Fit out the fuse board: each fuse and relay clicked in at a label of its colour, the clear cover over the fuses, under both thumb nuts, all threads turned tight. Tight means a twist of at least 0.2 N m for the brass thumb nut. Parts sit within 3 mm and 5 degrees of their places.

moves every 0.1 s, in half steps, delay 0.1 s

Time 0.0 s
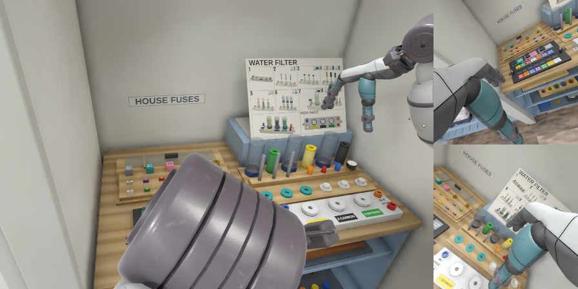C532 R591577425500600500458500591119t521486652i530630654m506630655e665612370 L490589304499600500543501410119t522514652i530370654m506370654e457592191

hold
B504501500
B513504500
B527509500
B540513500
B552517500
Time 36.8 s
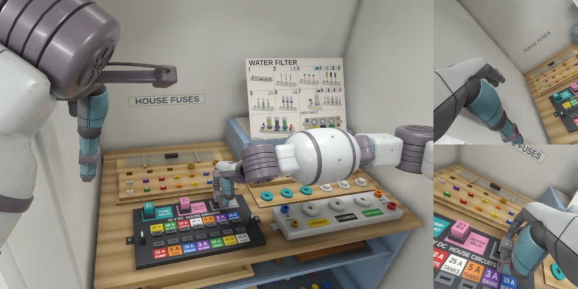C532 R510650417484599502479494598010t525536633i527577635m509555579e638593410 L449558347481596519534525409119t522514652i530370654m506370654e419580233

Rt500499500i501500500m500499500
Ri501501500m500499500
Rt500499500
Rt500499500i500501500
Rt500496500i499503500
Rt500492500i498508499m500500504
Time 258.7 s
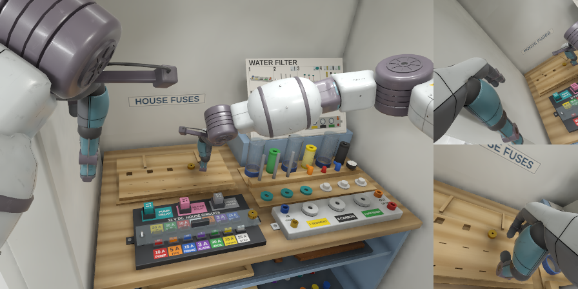C532 R494642452489599503497497600019t524531633i525586635m509554593e610551411 L449558346481596519534525409119t522514652i530370654m506370654e419580233

R463532552502476508500e490534500
R474536537503478505500e492530500
R483532522503480505500e502528501
R492530508501484504500e509524502
R499520502501488504500e511516504
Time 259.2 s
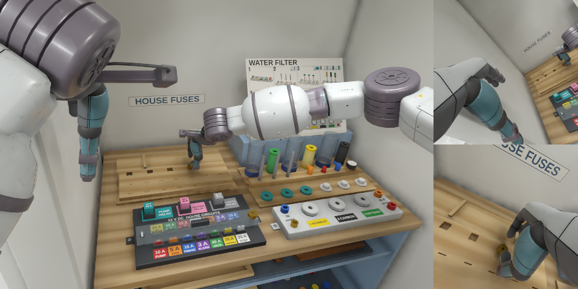C532 R486649462485599502478495598019t524531633i525586635m509554593e606559411 L449558347481596519534525409119t522514652i530370654m506370654e419580233

hold
hold
R500500500
hold
R500508500t500503500i500497500
R500516502t501504500i501495500
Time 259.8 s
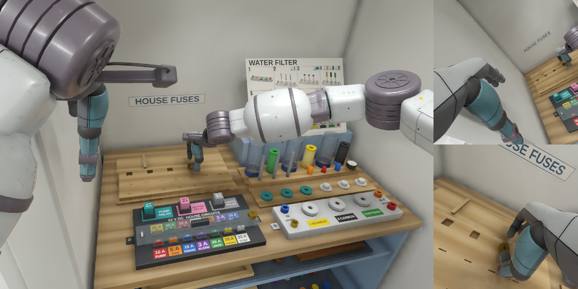C532 R486651462484599502475494597019t524531633i525586635m509554593e608560411 L449558346481596519534525409119t522514652i530370654m506370654e419580233

R500522502
R498522500t500503500i500495500
R498516499i500495500
R500510500t500497500
Rt500498500i500499500
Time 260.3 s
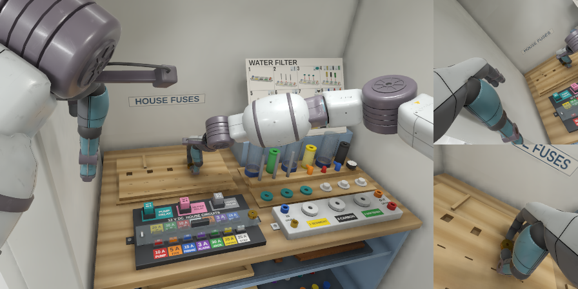C532 R486656462484599501475495597011t524535633i526579635m509554593e607564411 L449558347481596519534525409119t522514652i530370654m506370654e419580233

R502504500t500501499i500499499m500500499
R500502500t501505498i501496498m500499496
Rt501506498i501495498
Rm500500496
R500500500t500505499i501495499m500500496
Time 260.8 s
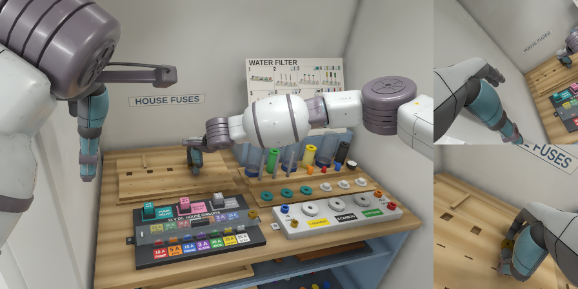C532 R486656462484599502475494597009t525536632i527577634m509554590e607564411 L449558347481596519534525409119t522514652i530370654m506370654e419580233

Rm500500496
Rm500500496
Rm500500496
R500496500500498500500
R500486500500496500500m500500496
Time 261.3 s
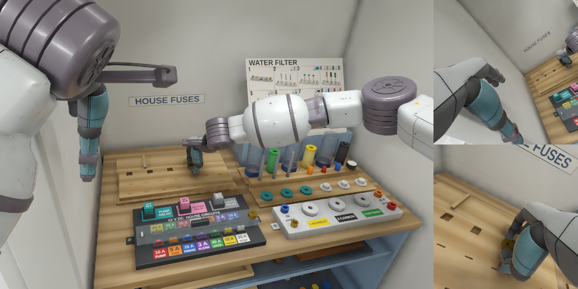C532 R486656462484599502475494597009t524536633i527577635m509554584e607564411 L449558346481596519534525409119t522514652i530370654m506370654e419580233

R499472494500494500500e506478501
R496460482500492500500e506468501
R490452463500492500500m500501498
R483456442500490500500
R476460423498490500500
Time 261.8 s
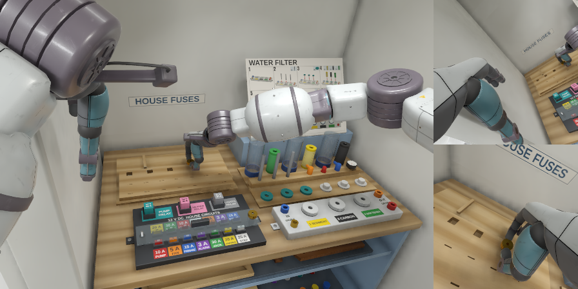C532 R485649459484599501470494595009t524536633i527577635m509554580e609559411 L449558347481596519534525409119t522514652i530370654m506370654e419580232

R471466410498488499500e493472497
R469472400500488498500e485472495
R468480395500488498500e482476494
R468482395500488500500e478482493
R469490394498488500500e473484492
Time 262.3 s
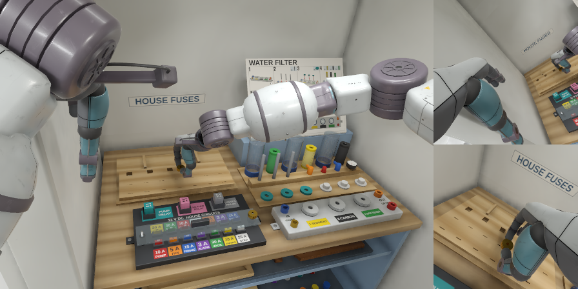C532 R478641436484599500461494592009t524536633i527577635m509555579e607553410 L449558347481596519534525409119t522514652i530370654m506370654e419580233

R469494394498488500500
R468496395500486498500
R468496397500486498500e465496490
R468498395498488500500e458496487
R468502397498488500500e456500486
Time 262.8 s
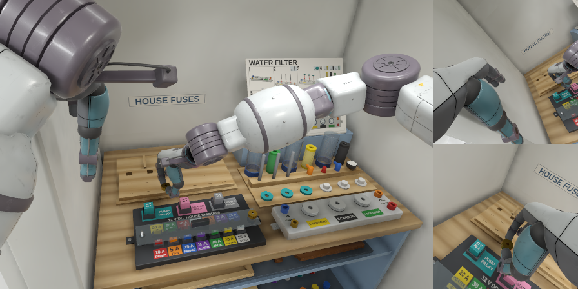C532 R469639409485599498451494587009t524536633i527577635m509555579e599550408 L449558347481596519534525409119t522514652i530370654m506370654e419580233

R469506402500488500500e453502484
R474508414500488500500e462504486 L500500500
R478512423498488500500e462508486
R481514437498490500500e473508490
R486518450500490500500
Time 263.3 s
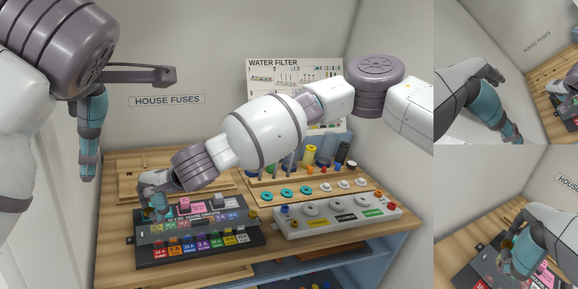C532 R462640386485599496442494581009t524536633i527577635m509555579e589551405 L449558346481596519534525409119t522514652i530370654m506370654e419580233

R488516468500492500500
R496520481498492500500
R499514494
R500506500500498500500
hold
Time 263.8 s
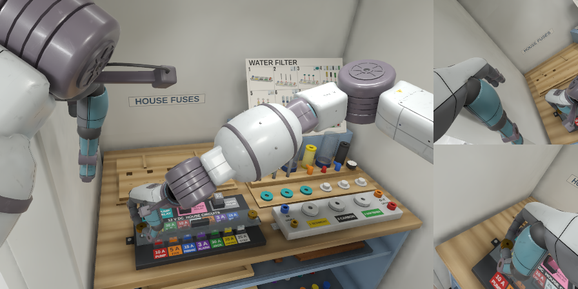C532 R459645378485599494437495577009t524536633i527577635m509555579e585554403 L449559346481596519534525409119t522514652i530370654m506370654e419580232

hold
hold
hold
R500502502
R500504502
R500506500
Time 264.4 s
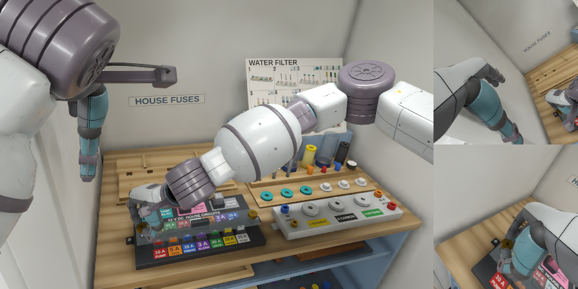C532 R459645378485599494437495577009t524536633i527577635m509555579e585554403 L449558347481596519534525409119t522514652i530370654m506370654e419580232

R500508500
R500508500
R500510500
R500508500
R500508500
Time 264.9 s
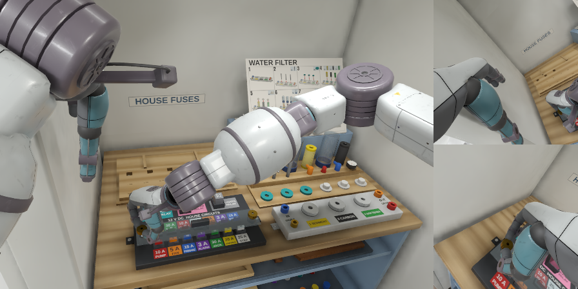C532 R459647378485599494437495577009t524536633i527577635m509555579e585556403 L449558347481596519534525409119t522514652i530370654m506370654e419580232

R500506500
R500506500
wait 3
R500500500
hold
hold
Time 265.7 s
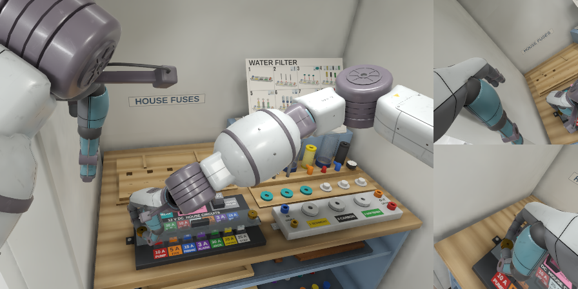C532 R459648378485599494437495577009t524536633i527577635m509555579e585557403 L449558346481596519534525409119t522514652i530370654m506370654e419580232

Rt501504499i500495498m500501500
R500500500
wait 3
Rt501503499i501496498
R500502500t500501500i500499500
Rt500499500i500501500
hold
R500502502t500499500i500501500
Rt500498500i500501500
Rt500496500i499503500
Rt500492501i499508500m500499505
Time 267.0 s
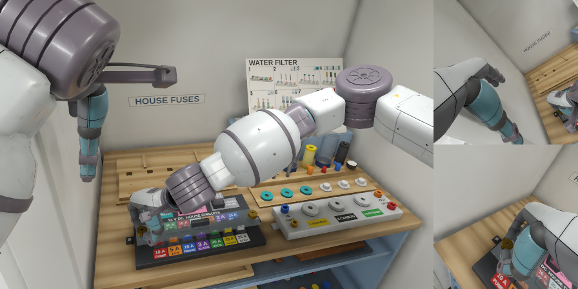C532 R460648378485599494437495577013t524534633i526579635m509556579e585557403 L449558347481596519534525409119t522514652i530370654m506370654e419580232

Rt500490501i499511499m500500507
Rt499490504i498512501m500500507
Rt497491509i498511507m500500507
Rt496494512i497510512m500499506
Rt500492511i498506509m500499506
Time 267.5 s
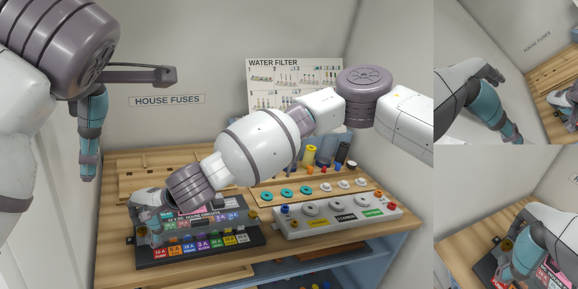C532 R459647378485599494437495577032t523523638i524595640m509555588e585557403 L449558346481596519534525409119t522514652i530370654m506370654e419580232

Rt500491507
Rt500489505
Rt498488502
Rt496489501
Rt496489500
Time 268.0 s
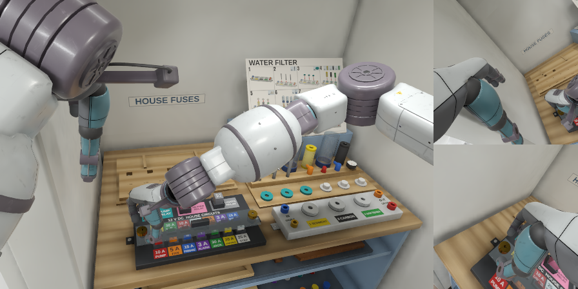C532 R459645378486599494436496577033t523523645i522599646m509554593e585555403 L449558346481596519534525409119t522514652i530370654m506370654e419580232

Rt496489500
hold
R501518498t497489501
R503516497t497489501
R503514497500500500500t497489501
R502510500495498495500t498489500
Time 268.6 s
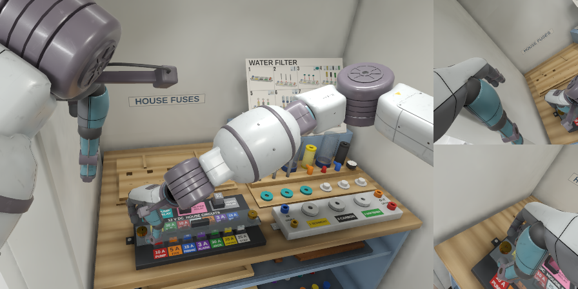C532 R459646378486599494437496577035t521521643i522599646m509554593e585555403 L449558346481596519534525409119t522514652i530370654m506370654e419580232

R500504500490494490500
R498496500487492487500t499492500
R494484499482492484500t502501501
R493476496479492480500t503505502e486478491
R492474492477490479500
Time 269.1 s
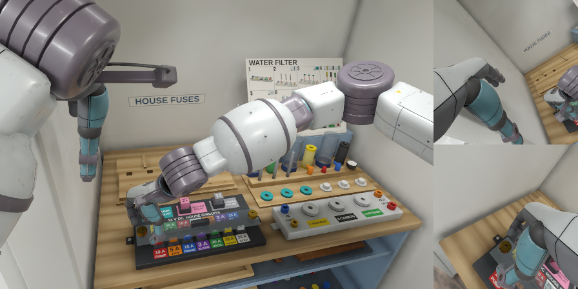C532 R459645378496599483433509574045t519511643i522599646m509554593e584554403 L449558347481596519534525409119t522514652i530370654m506370654e419580233

R491476488476490477500t502503501
R491482488476490477500
R491486490479490478500t500501500
R492490494479492480500
R497494495482492484500
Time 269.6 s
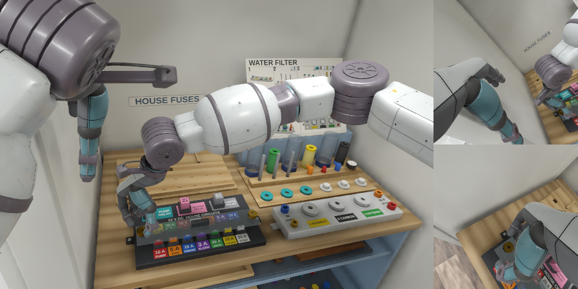C532 R458639374516592464432537563040t522516645i522599646m509554593e578554400 L449558347481596519534525409119t522514652i530370654m506370654e419580232

R498496492485494487500
R503504485e484504493
R507510484
R514510499
R521506518500500500500
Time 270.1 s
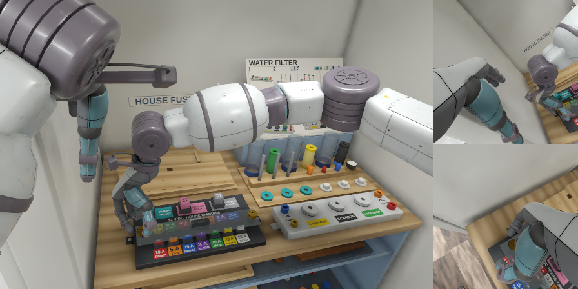C532 R459639371526586456433549556039t522517645i522599646m509554593e574557398 L449559347481596519534525409119t522514652i530370654m506370654e419580233

R528504522
R533504517
R535502510
R536504506
R536502494i500495500e525488511
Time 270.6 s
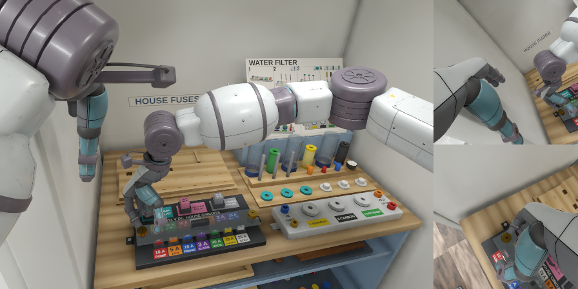C532 R465640375526586456433549556042t522517645i522604646m509554593e581557402 L449559347481596519534525409119t522514652i530370654m506370654e419580232

R537502483i500493500
R536498469
R527500455i500494500
R488498441i500497500
R448500442e443502474
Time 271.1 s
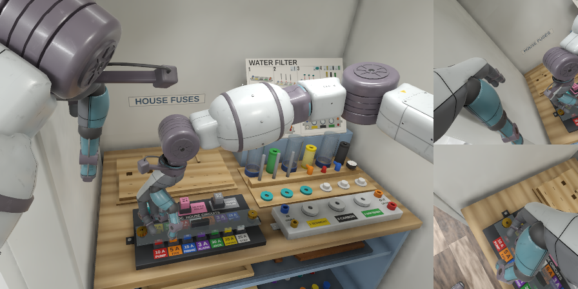C532 R474640371526586456434549557039t522517645i522598647m509554593e587555404 L449558347481596519534525409119t522514652i530370654m506370654e419580232

R418502484i499503500e426510466
R418504535i499506500e440518471
R455502555i499505500e475516487
R502502545e507508504
R530500532
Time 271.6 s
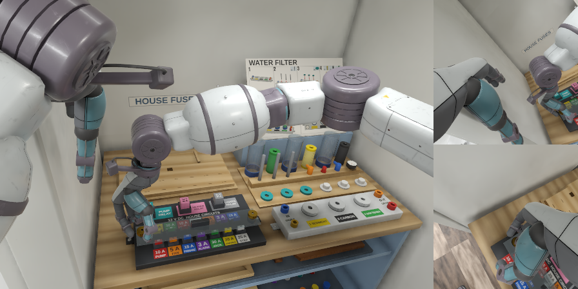C532 R459640370527585456434550556039t522517645i522598646m509554593e575557399 L448559346481596519534525409119t522514652i530370654m506370654e419580232

R537500516
R533502509i500499500
R531504503
R534504494i501494500
R534502488i501493500
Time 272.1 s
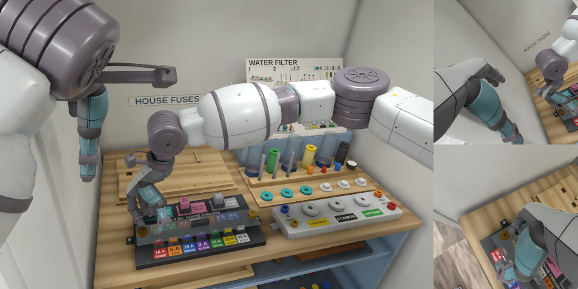C532 R466640376526586456433549556042t522517645i521604646m509554593e582557402 L449559347481596519534525409119t522514652i530370654m506370654e419580232

R524500486i501492500
Ri501493500
Ri500498500
hold
R501500496i500501500
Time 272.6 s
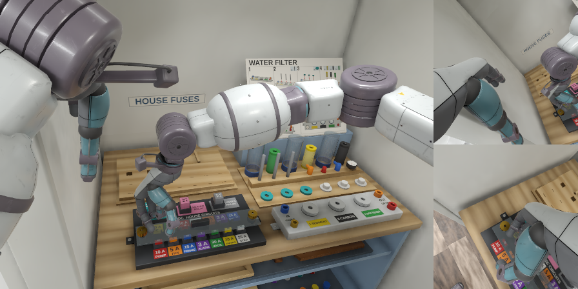C532 R471640374526586456433549556038t522517645i522596647m509554593e586556404 L449558346481596519534525409119t522514652i530370654m506370654e419580232

R514498480i500502500e507488503
R518498463i500503500e507488503
R488500441e473492488
R449500440i500501500e440502473
R417502478e426514466
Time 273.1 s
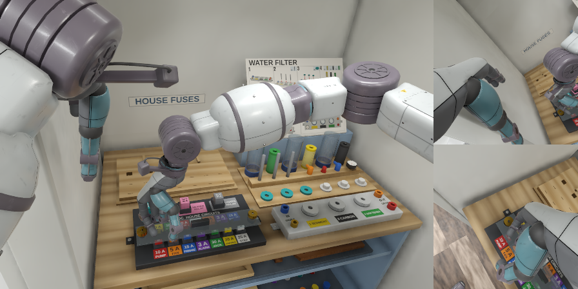C532 R473640369526586456434549557037t522517645i522595646m509554593e586554404 L449558347481596519533525409119t522514652i530370654m506370654e419580233

R417508533i499505500e440524471
R457504555
R503500547i500501500
R531500530i500499500
R537498516
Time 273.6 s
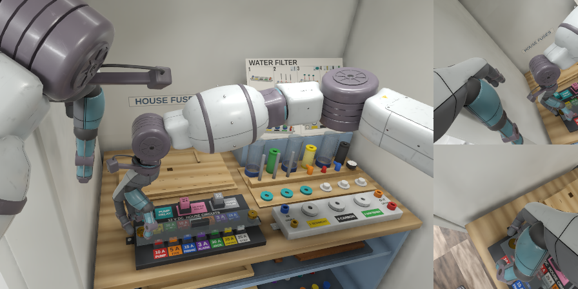C532 R460640372527586456434550556040t522517645i522600646m509554593e576557399 L448559347481596519534525409119t522514652i530370654m506370654e419580232

R533500509
R531504503i500495500
R534502494i500494500
R537500483i501493500e523490511
R538498469i501492500e523484509
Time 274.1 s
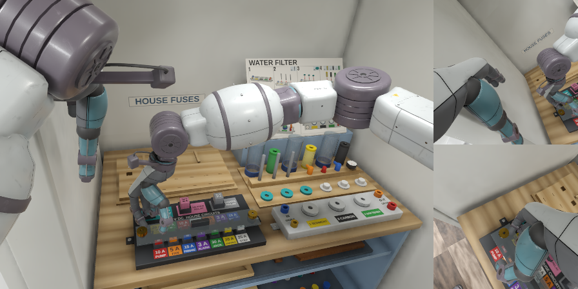C532 R468640375526586456433549557042t522517645i521604646m509554593e584557403 L448559347481596519534525409119t522514652i530370654m506370654e419580232

R527498455i501493500e511484504
R487498442
R448502442i500499500
R421504485
R422504536i499504500e440516471
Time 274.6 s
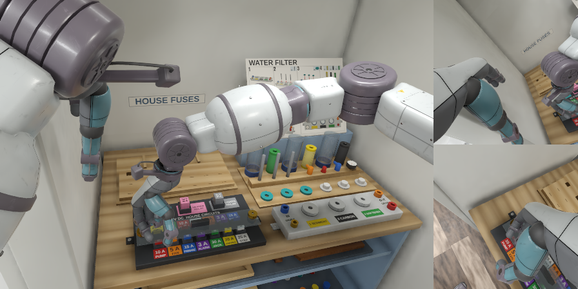C532 R469639365525586456433548557036t522517645i523593646m509554593e582555402 L450558346480596519534525409119t522514652i530370654m506370654e419580232

R460502557i499504500
R503500547
R530500530i500502500
R535498517i500501500
R533502509
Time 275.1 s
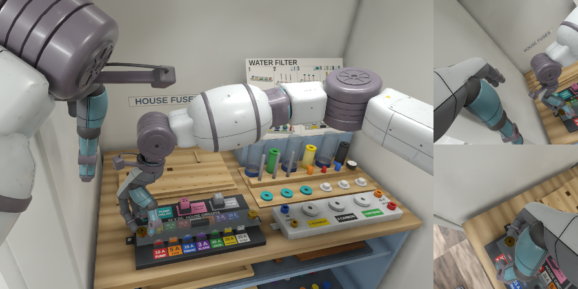C532 R462640374526586456433549556040t522517645i522600646m509554593e578557400 L449558347481596519534525409119t522514652i530370654m506370654e419580232

R534504505i500496500
R536504494i500494500
R537500483i500493500
R538498469i501493500e523486509
R527498455i500494500e511484504
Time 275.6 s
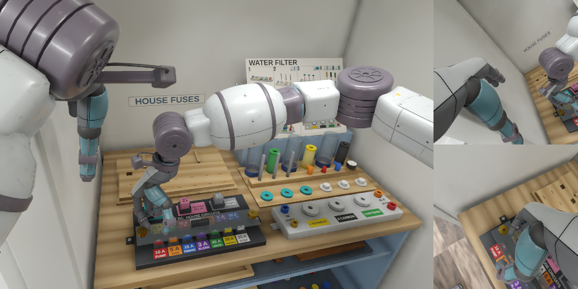C532 R470640375526586456434549557041t522517645i522602646m509554593e585557404 L449559347481596519534525409119t522514652i530370654m506370654e419580232

R488500441i500497500e473492488
R448500442e438506473
R418504484i499502500e429516467
R420504535i499504500e440520471
R460500557i499504500
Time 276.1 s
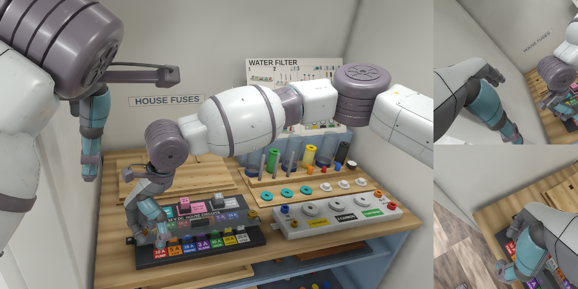C532 R465640364526586456433549556037t522517645i522595646m509554593e578555400 L449558346481596519534525409119t522514652i530370654m506370654e419580233

R503500547
R530500532i500502500
R535500517
R533502509
R534504505i500496500
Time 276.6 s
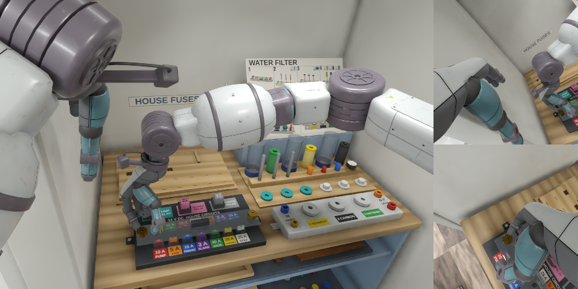C532 R464640375526586456433549556041t522517645i522603646m509554593e579557401 L449558347481596519534525409119t522514652i530370654m506370654e419580232

R534502494i500494500e527490512
R534500488i500493500
R522498487i501493500
Ri500494500
Ri500497500
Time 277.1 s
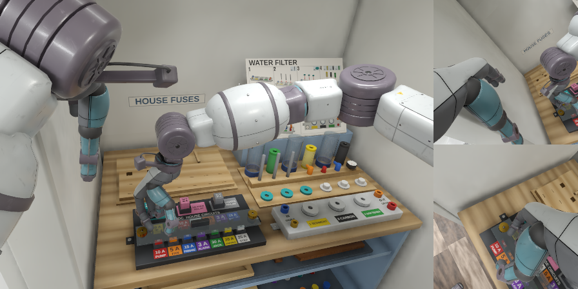C532 R471640374526586456433549556039t522517645i522598646m509554593e586556404 L449558347481596519534525409119t522514652i530370654m506370654e419580233

hold
R501500496
R516500480i500501500
R520500461
R488500441i499502500e473494488
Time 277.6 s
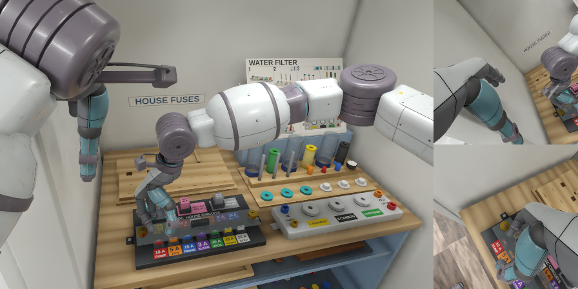C532 R472640373526586456434549556038t522517645i522596646m509554593e587556404 L449559347481596519534525409119t522514652i530370654m506370654e419580233

R447500440i500502500e440498473
R418502482i499505500e426512466
R422506534i499505500e442522472
R460502557i500502500
R503500547
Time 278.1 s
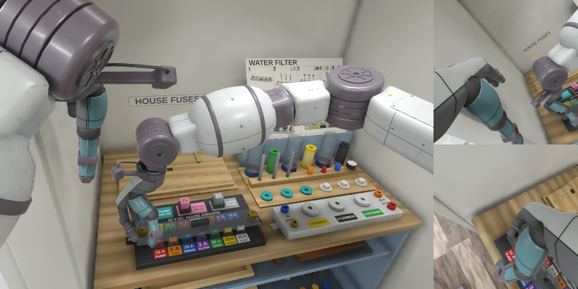C532 R461640367527586456434549556039t522517645i522599646m509554593e576557399 L448559346481596519534525409119t522514652i530370654m506370654e419580232

R530498532
R537498516i500499500
R533502509
R532504505
R534504494i500494500e523492511
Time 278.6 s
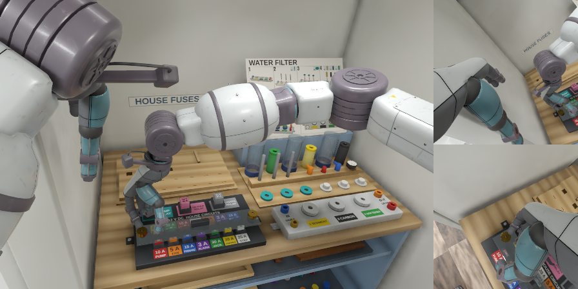C532 R465640375526586456433549556042t522517645i522604646m509554593e581557402 L449558347481596519534525409119t522514652i530370654m506370654e419580233

R537500483i500493500e525486511
R538498469i501493500
R528498454i501493500
R488500441
R448502444i500499500e440502473
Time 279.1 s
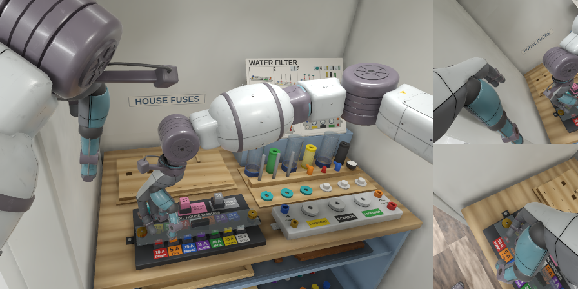C532 R473640371526586456433549557038t522517645i522597646m509554593e587555404 L449558347481596519534525409119t522514652i530370654m506370654e419580233

R419502488e426510466
R422502536i499504500e440514471
R459502555i499503500
R503500547i499503500
R530500530i500502500
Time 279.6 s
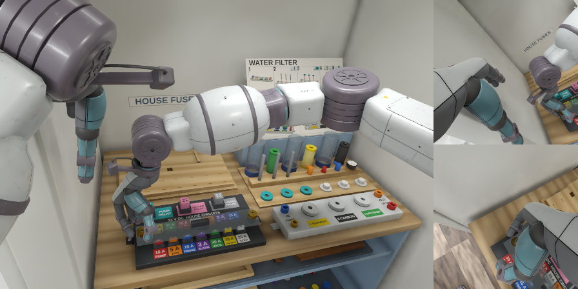C532 R459640370527585456434550556039t522517645i522597646m509554593e575557399 L448559346481596519534525409119t522514652i530370654m506370654e419580233

R537500516
R533500509
R532504505i500496500
R534502496i500494500
R537500483i500493500e525488511
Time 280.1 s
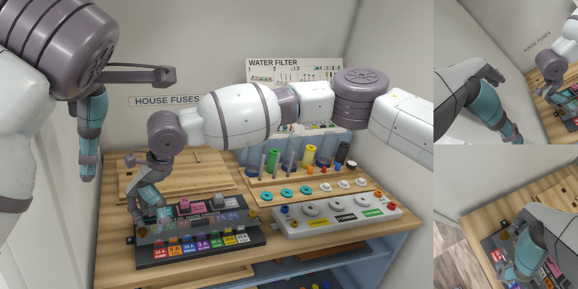C532 R466640376526586456433549556042t522517645i522604646m509554593e582557402 L449559347481596519534525409119t522514652i530370654m506370654e419580233

R538498469i501493500e525482509
R527498455i500493500
R488500441i500497500
R448502444i499500500
R421502487i499504500
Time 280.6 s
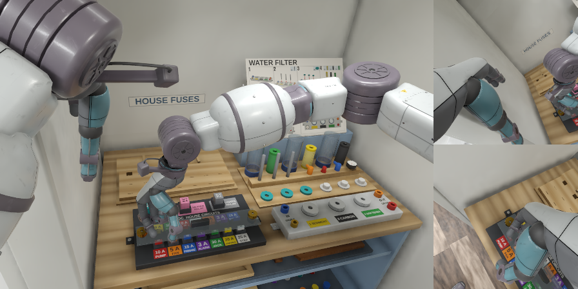C532 R472640368526586456433549557037t522517645i523594646m509554593e586555404 L449558346481596519534525409119t522514652i530370654m506370654e419580232

R423502538i499505500e440514471
R460500557
R502500545
R531500530
R537500516
